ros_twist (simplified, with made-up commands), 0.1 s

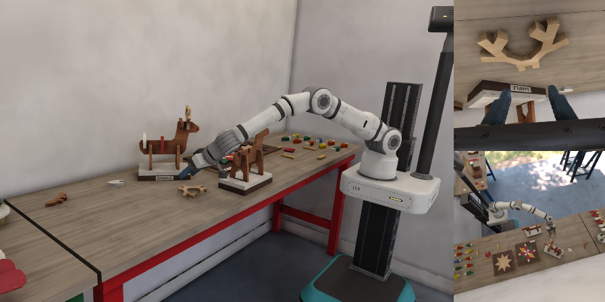R 713 -498 70, 12 -73 -68, 99 10 7, 55. Base. Camera 1564 370 490, -75 -61 -26, -64 77 5

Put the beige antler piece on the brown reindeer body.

twist: {linear: {x: -0.001, y: -0.002, z: -0.010}, angular: {x: -0.05, y: 0.18, z: 0.22}}
gripper: {position: 0.055}
cmd_vel: {linear: {x: 0.000, y: 0.000}, angular: {z: 0.00}}
